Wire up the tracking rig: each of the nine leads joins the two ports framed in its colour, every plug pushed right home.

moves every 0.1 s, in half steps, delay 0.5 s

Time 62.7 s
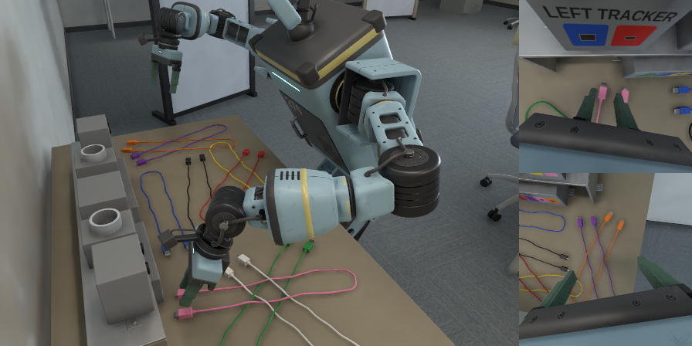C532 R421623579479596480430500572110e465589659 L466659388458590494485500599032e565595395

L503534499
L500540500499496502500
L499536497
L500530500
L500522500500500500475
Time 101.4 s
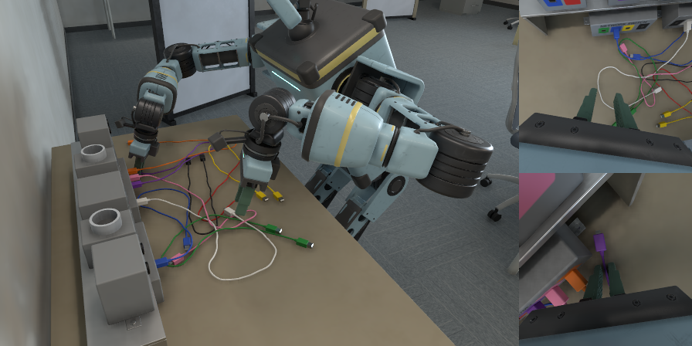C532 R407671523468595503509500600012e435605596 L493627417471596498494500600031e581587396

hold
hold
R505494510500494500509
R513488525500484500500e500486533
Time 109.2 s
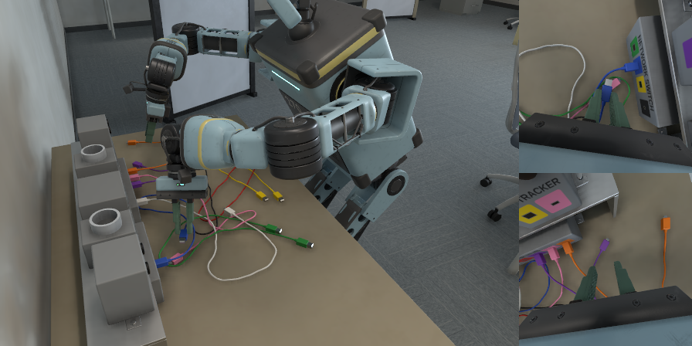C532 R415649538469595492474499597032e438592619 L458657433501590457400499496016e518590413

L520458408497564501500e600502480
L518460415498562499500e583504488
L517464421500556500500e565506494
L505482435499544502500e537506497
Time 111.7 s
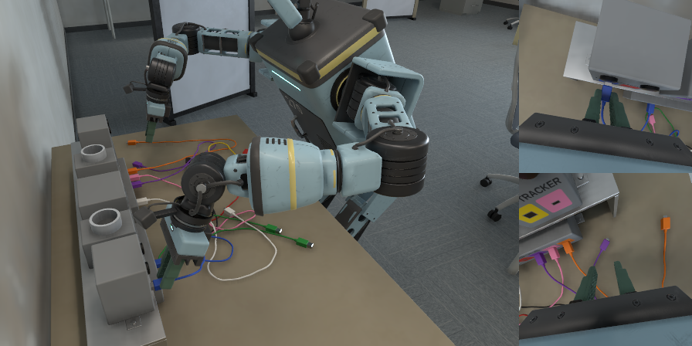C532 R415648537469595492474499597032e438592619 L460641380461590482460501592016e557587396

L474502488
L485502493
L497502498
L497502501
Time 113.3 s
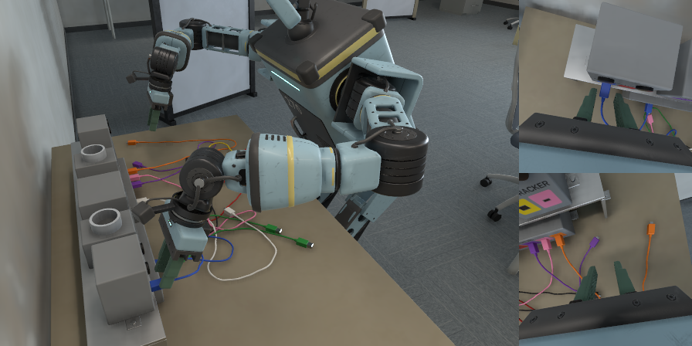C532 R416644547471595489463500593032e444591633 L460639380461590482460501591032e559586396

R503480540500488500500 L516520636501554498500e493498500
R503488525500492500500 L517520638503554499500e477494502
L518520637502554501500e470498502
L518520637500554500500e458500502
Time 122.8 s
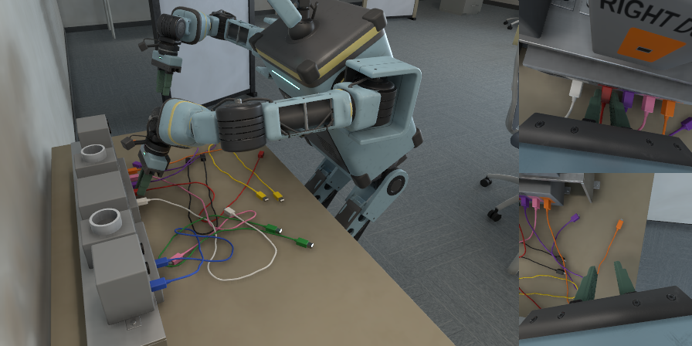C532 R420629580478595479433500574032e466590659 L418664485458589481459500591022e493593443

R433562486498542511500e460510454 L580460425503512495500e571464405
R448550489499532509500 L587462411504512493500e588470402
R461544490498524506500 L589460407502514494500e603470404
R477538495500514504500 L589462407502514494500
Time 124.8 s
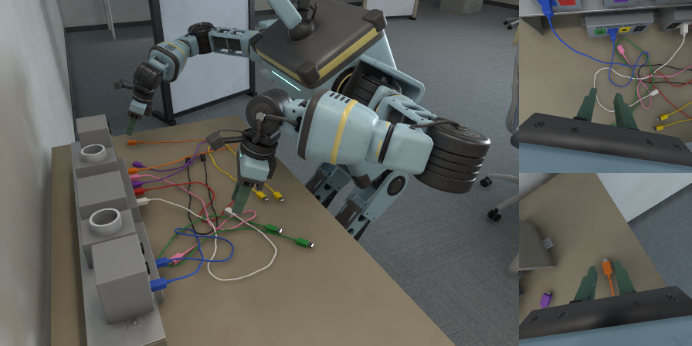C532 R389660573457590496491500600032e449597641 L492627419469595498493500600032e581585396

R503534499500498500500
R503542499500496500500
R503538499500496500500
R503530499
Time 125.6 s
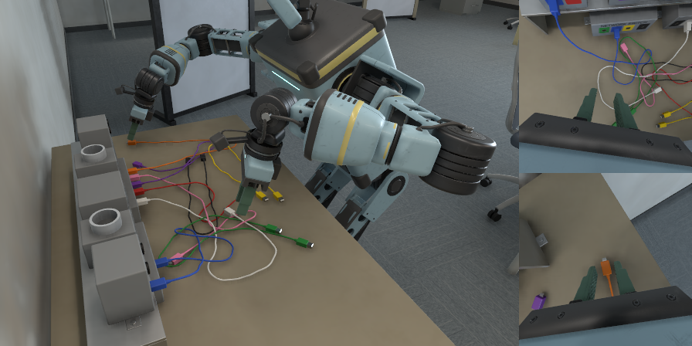C532 R389666573457590496490500599032e449599641 L493627417470595498493500600032e582586397

R500496500
R500478500
R499458497
R505442484500498500500
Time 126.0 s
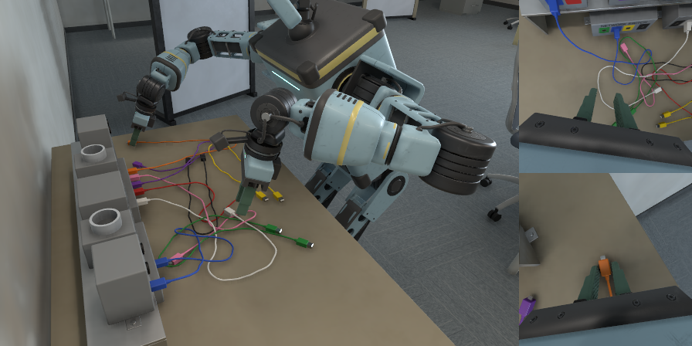C532 R390671572457590495489500599017e449601640 L493627417470595498493500600032e582586397

R511434467500496500500
R521428440500492500500e483472475
R531430413500490500500e473470457
R538438394500488500500e465474435
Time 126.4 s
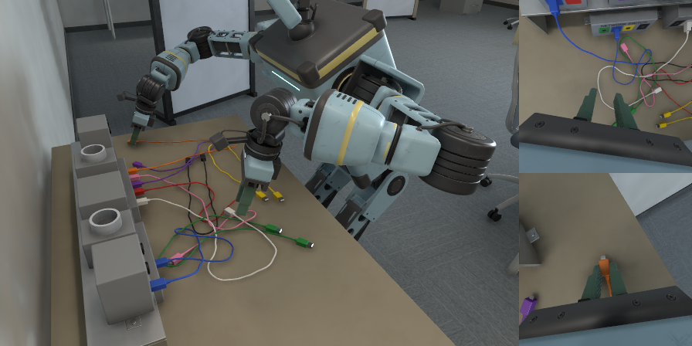C532 R390669572457590495489500599016e449601641 L493627417470595498493500600032e582586397

R542452385500488500500e464480425
R542468380498488499500e464484414 L500502500
R543480378498488499500e467492406
R545488380500488500500e473494400
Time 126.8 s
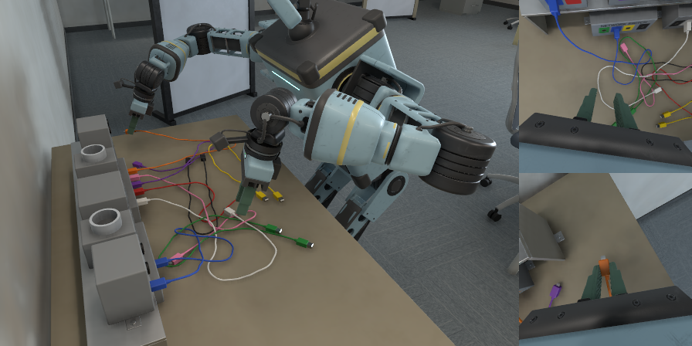C532 R392655565457590494485500599016e447597639 L493627417470595498493500600032e582586397

R547486376499488502500e480490393
R547484376497488501500e487490393
R545482380498488499500e494492392
R541476386500488500500e502488395
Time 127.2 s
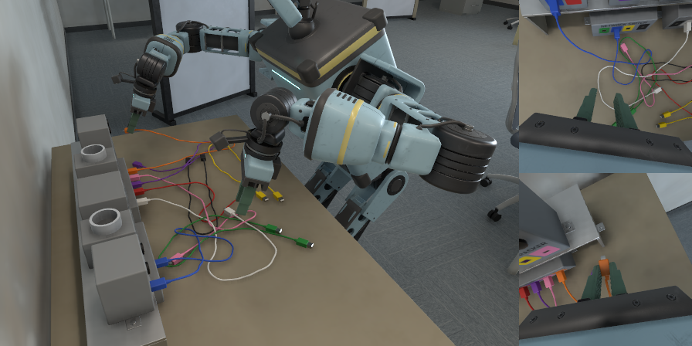C532 R401644541457590490477500597016e439592623 L493627417470595498493500600032e582586397

R537472396500490500500e509488404
R524486413497492501500e511492422
R507504436499494502500e510504443
R493514462500496500500e507508467
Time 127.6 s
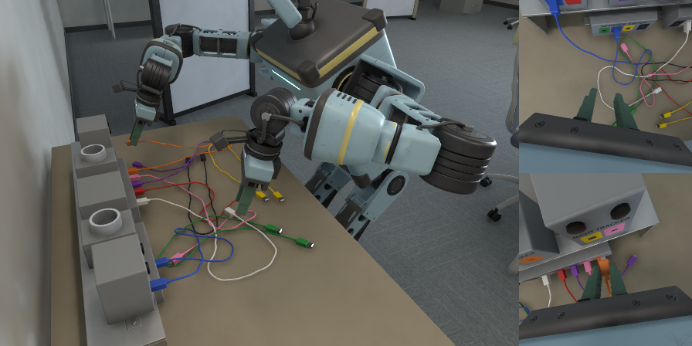C532 R409642518458590487470500595016e435590600 L493626417470595498493500600032e582586397

R486522484
R485512493
R489508498
R494500498
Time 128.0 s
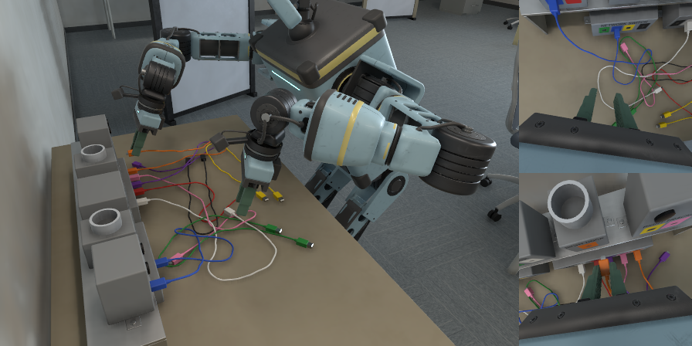C532 R418637493459590483462500592016e436588579 L493627417470595498493500600032e582586397

hold
hold
hold
R497500498
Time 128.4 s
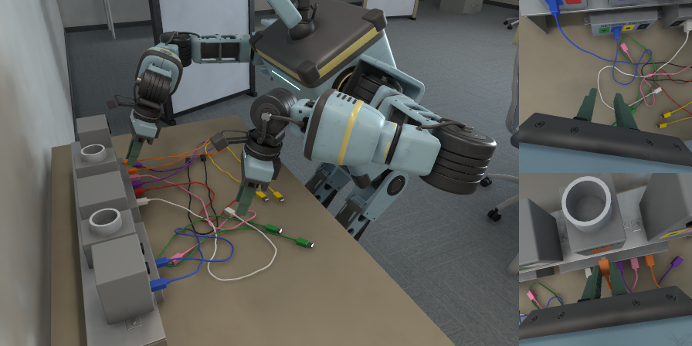C532 R416640487460590483460500592016e437590574 L493627417470595498493500600032e582586397

R492500497501500503500
R489500495
R485500493
R484500492
R479500492
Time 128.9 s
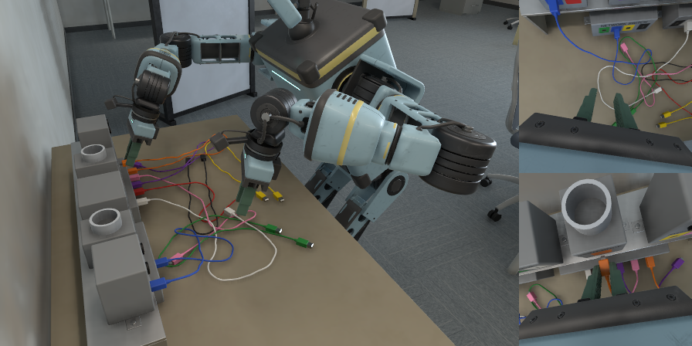C532 R415640487460590482460500592016e437590574 L493627417470595498493500600032e582586397

R473500490
R470500488
R471500489
R476500492
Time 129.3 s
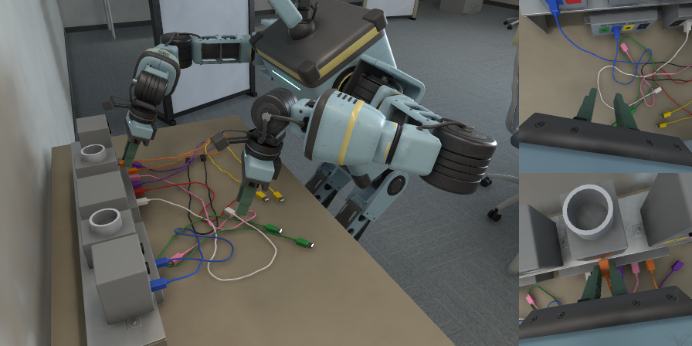C532 R413640486460590483460499592016e437590573 L493627417470595498493500600032e582586397

R488500497
R499500502
R502500501
hold
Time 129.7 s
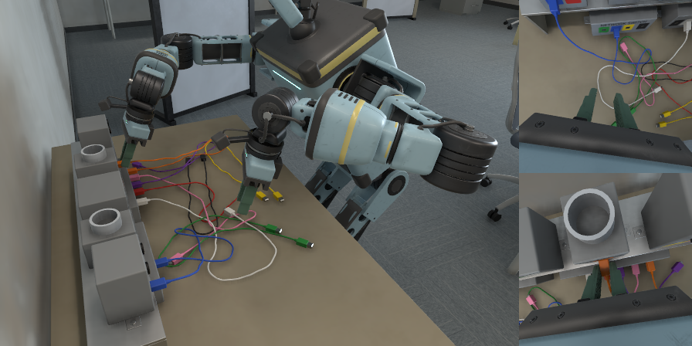C532 R412640486461591484460499591016e438590571 L494626418470595498493500600032e582586397

hold
hold
R500498500500500500500
hold
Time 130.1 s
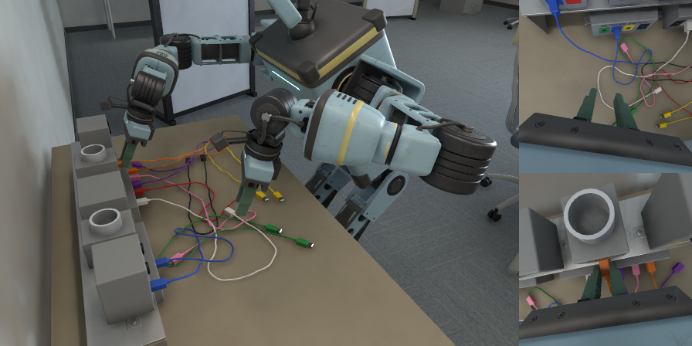C532 R412640486459590483460499591016e437591572 L493627417470595498493500600032e582586397

hold
hold
hold
hold
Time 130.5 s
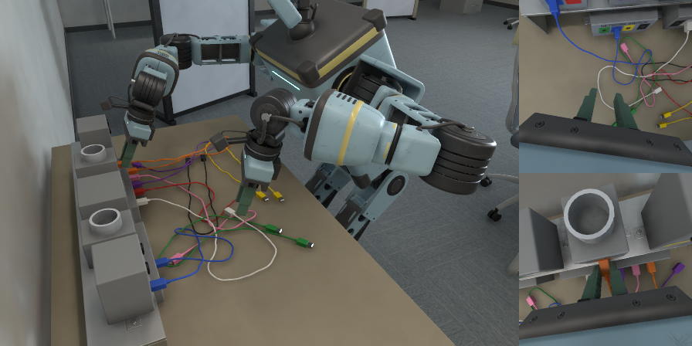C532 R412640486459590483460499591016e437591572 L493627417470595498493500600032e582586397

hold
hold
hold
hold
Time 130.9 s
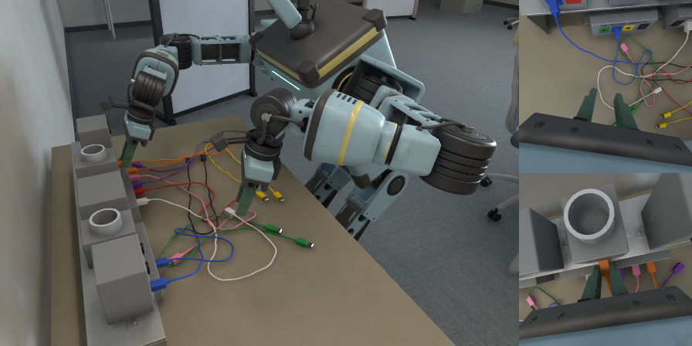C532 R412640486459590483460499591016e437591572 L493627417470595498493500600032e582586397

hold
hold
hold
R502500501500500500516 L494504520500506500500
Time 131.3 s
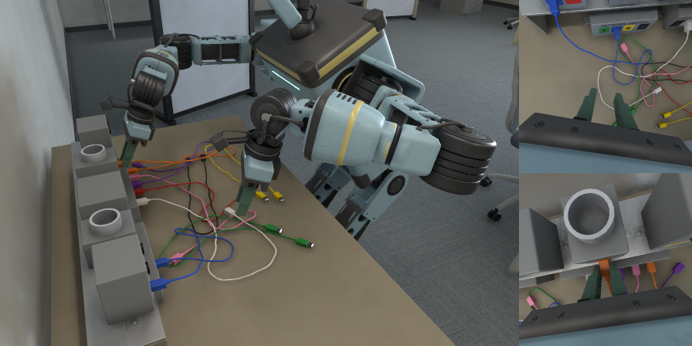C532 R412640486459590483460499591016e437591572 L493627417470595498493500600032e582586397

R503496502 L487508544502514501500
R514484509 L478516573501524503500
R526470519 L469520598500532504500
R531464536500498500500e493474538 L464524614501536503500e423476499
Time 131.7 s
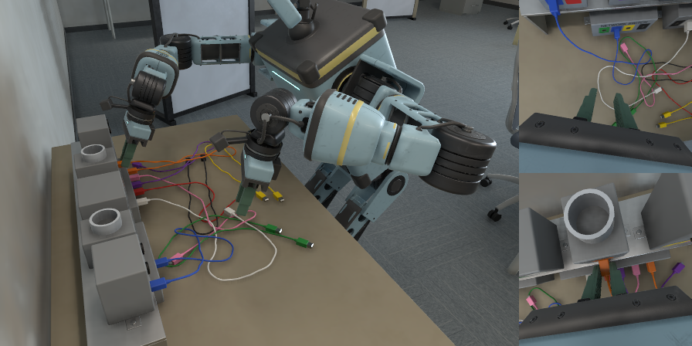C532 R412640486459590483460499591016e437591572 L493627417470595498493500600032e582586397

R528466560501494498500e489474562 L462524620502538504500e411468506
R517476593500490496500e488486594 L461524622502538504500
R505486619502488494500e492496622 L463526623502540504500
R501492633504486493500e501502638 L463526623502540504500
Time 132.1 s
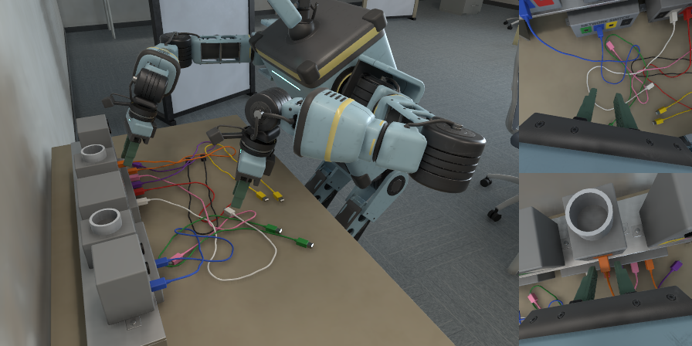C532 R414639486459590483460499591032e437590573 L490629426469595501503500600032e578585396

R499492637504484493500e514502636 L464524621502538504500
R499492637504484493500e526504642 L463524619504538505500
R501492638504486493500e539506633 L464526621504538505500
R501492638504486493500e550508631 L464526621502540504500
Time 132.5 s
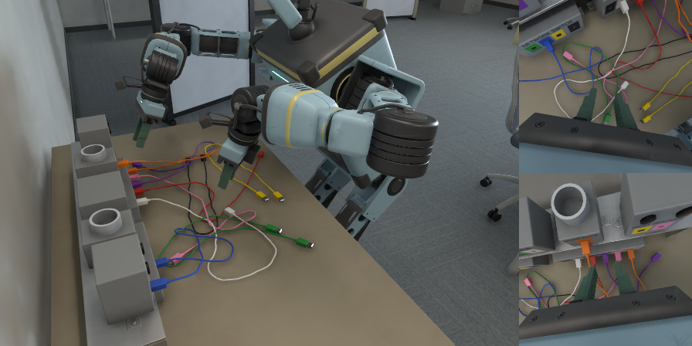C532 R420632503461590481455500589032e435585587 L481635455469594511534500594032e559579397

R501492638504486493500e562510627 L464524621502540504500
R502494636504486493500e571512616 L464524621505538503500
R501492630505486496500 L465522620505538503500
R500492613505488496500 L465526620505538503500
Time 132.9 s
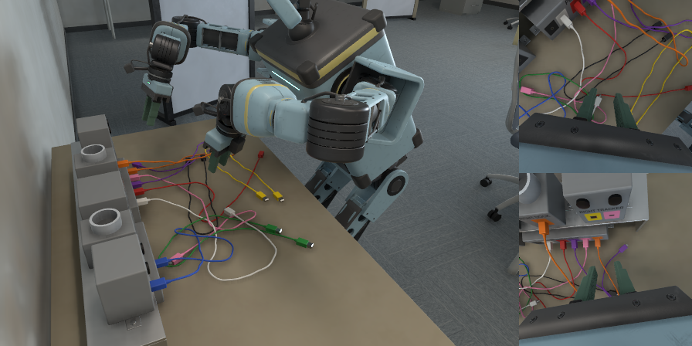C532 R420630532468592479445500584032e438586617 L473640481471593522560500580032e534577405

R501496593505490496500 L466526618505538503500
R499496566502492497500 L466522611503536502500e438528591
R501498540502496497500 L469520601503532502500e449528588
R500500519 L475522581503526502500e465530568
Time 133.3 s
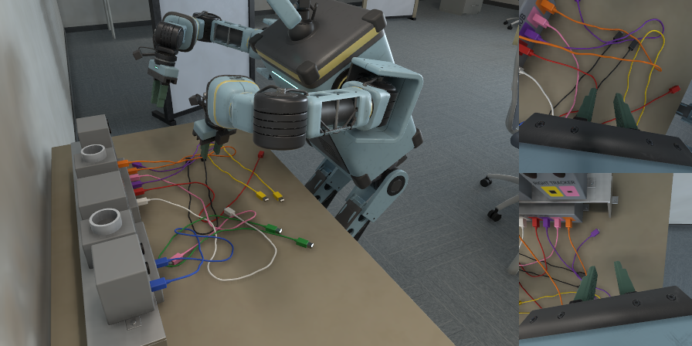C532 R421629558474594479438500578032e451588644 L466645504476592530578500562032e512579420

L482524559504520500500e475530555
L488522535502512501500e486520534
L494520517e494518513
R500500500 L500516504e498514503
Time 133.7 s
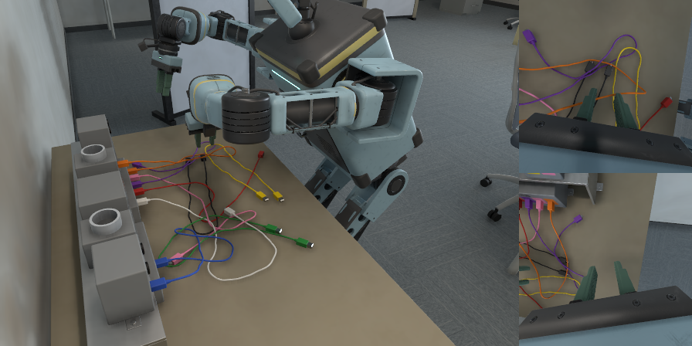C532 R421627579478595478431501572032e465590658 L458651533486591539594500535032e496586439

L500504500502500501500e501502498
hold
hold
hold
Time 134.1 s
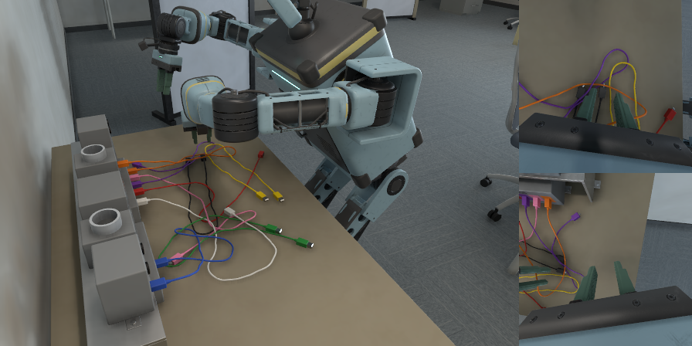C532 R421628580479596479431500572032e466591659 L455656544491590542598499522032e490592452

hold
L499516497500498500491
L499534494500496500500
L497546493500496500500
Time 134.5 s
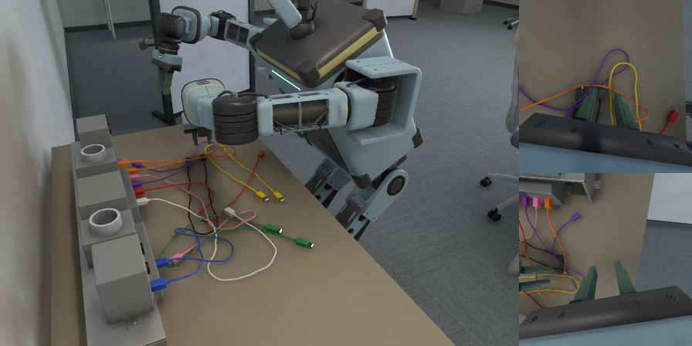C532 R421627580479595479431500572032e466591659 L455657545491590543598500522032e490593452

L497546493500496500500
L499542494
L499536497500498500500
L500528500
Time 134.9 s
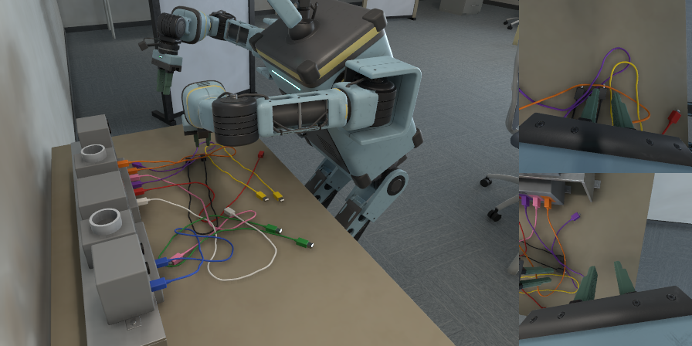C532 R421627580479596479431500572032e466591659 L455659545490590543597500523023e490594452

L502520501e497504508
L500508500
hold
hold
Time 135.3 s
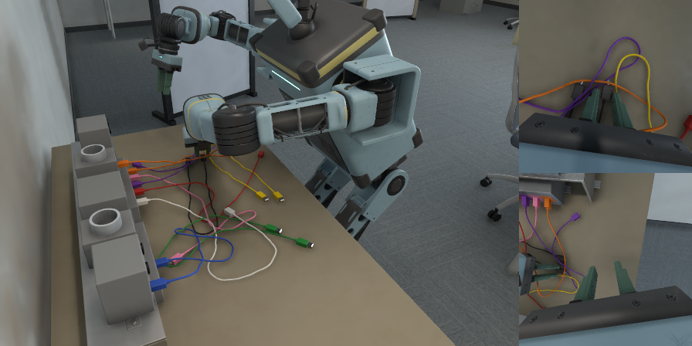C532 R421627580479596479431500572032e466591659 L454668543489590542597500525023e490600452

L500506500498500499485
hold
hold
L503506502500500500500
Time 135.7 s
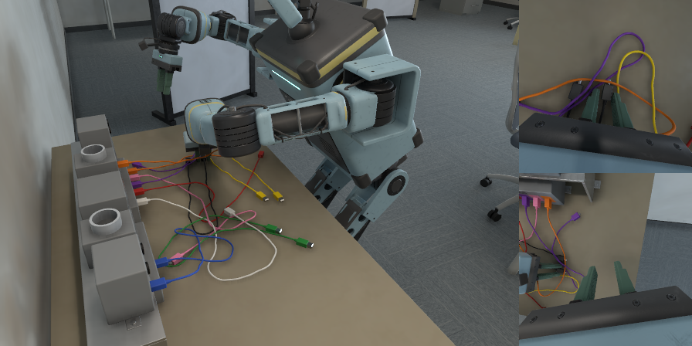C532 R421627580479595479431500572032e466591659 L454672543489590542597500526023e490601452

hold
hold
L503484499
L502462497499498497500
L499442487500492500500
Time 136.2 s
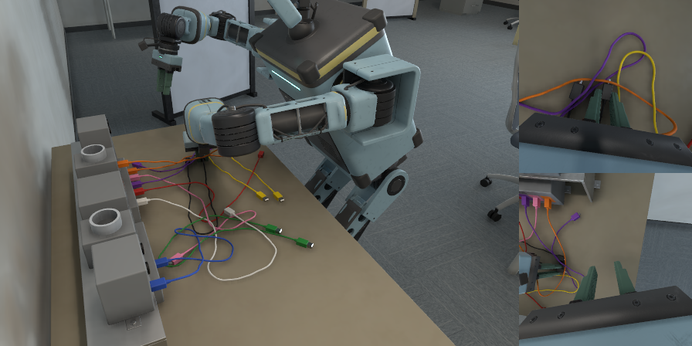C532 R421627580479596479431500572032e466591659 L454672543489590542597500526016e490601453

L499434471500482500500
L496430443500466500500e521440452
L494426416500452500500
L494430397498442499500
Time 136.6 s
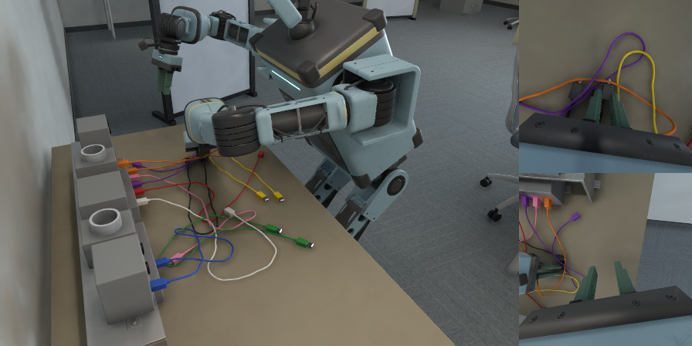C532 R421627580479596479431500572032e466591659 L454671543489590542597500526016e490601452

L496440386499438497500
L496456379501438498500e560460424
L494472374500438500500e561466432
L494486366498438499500e564476436
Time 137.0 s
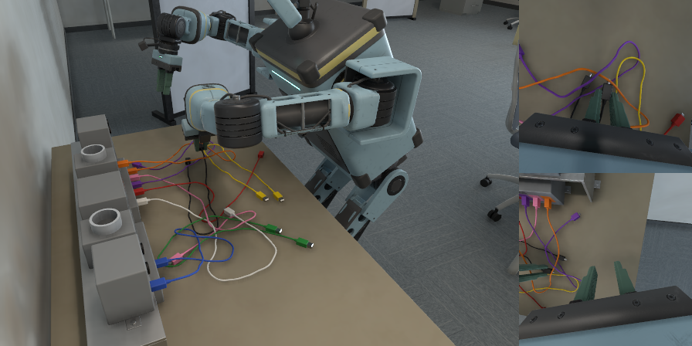C532 R421627580479596479431500572032e466591659 L454659539484590540593500536016e492591445

L498500364498438499500e563492441
L495502365498440499500
L497510366498440499500
L499518367498438499500e552512459
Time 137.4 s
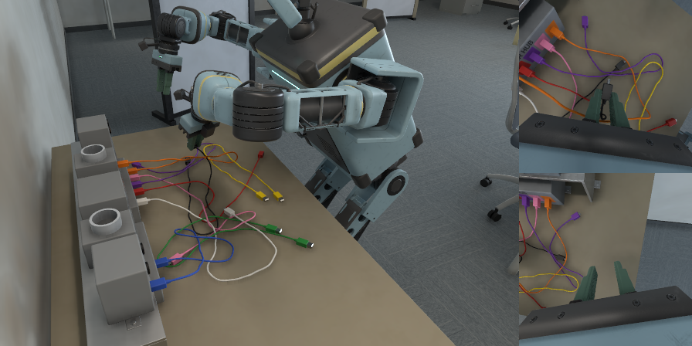C532 R421627580479596479431500572032e466590659 L453644512467590529565500576016e503580429

L499526370500438500500e547512466
L499530381500444500500e538516474
L501534394498452499500e529516480
L494536416498462499500
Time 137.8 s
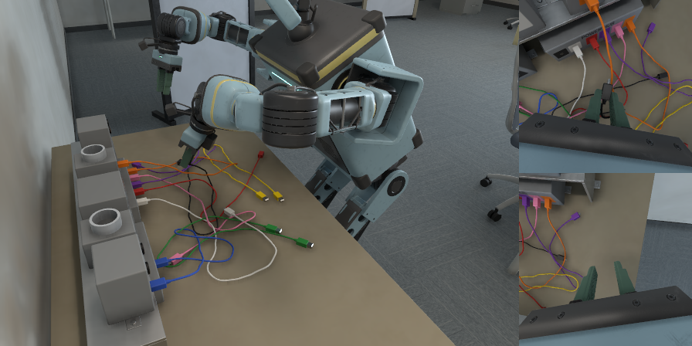C532 R421627580479595479431500572032e466591659 L452643483458590511525500597016e517577415

L487542438500472500500
L481548462499486502500
L476552478
L479546492500500500500
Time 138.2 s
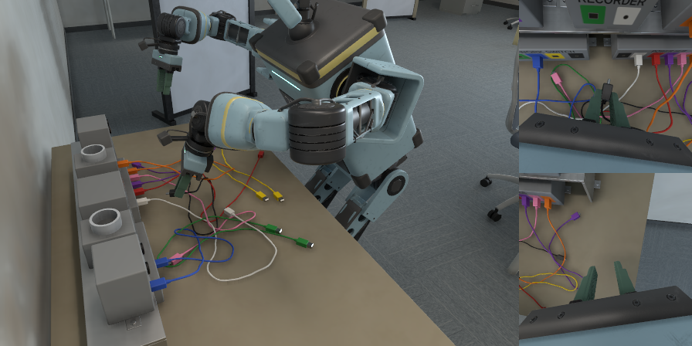C532 R421627580479596479431500572032e466591659 L452648455458590492480500598016e528580407

L486532496
L490516496
L490504496
hold
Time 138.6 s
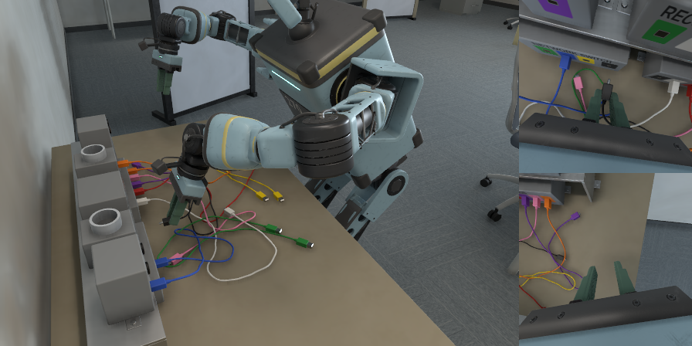C532 R421627580479596479431500573032e466591659 L449656441460590482459500591016e529585406

hold
hold
hold
L492500497
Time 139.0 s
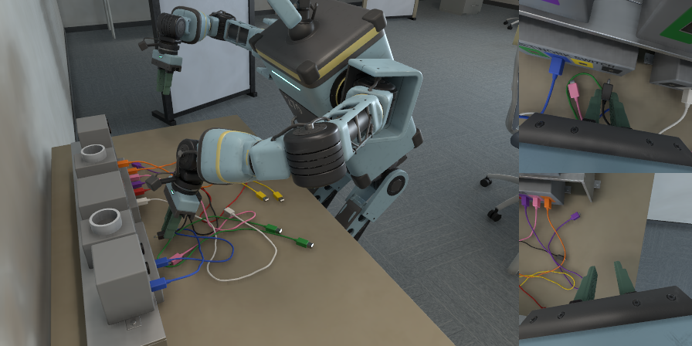C532 R421627580479596479431500573032e466591659 L446664439461590482459500591016e526590407

L485502493498500499500
L481502493
L481502493e489498507
L482500491e491492506
L477500488
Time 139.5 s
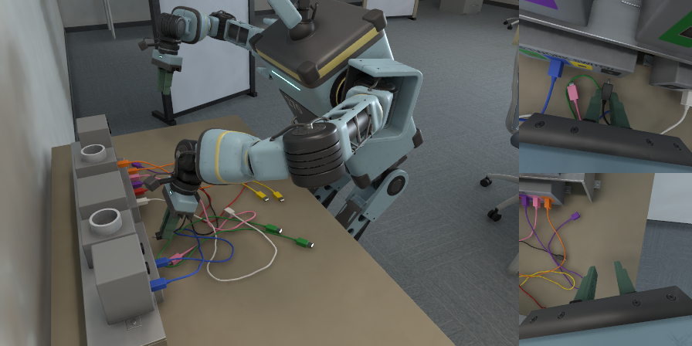C532 R421627580479596479431500572032e466591659 L445664439461590482459500591016e526590407

L471500486
L471500486
L474502488
hold
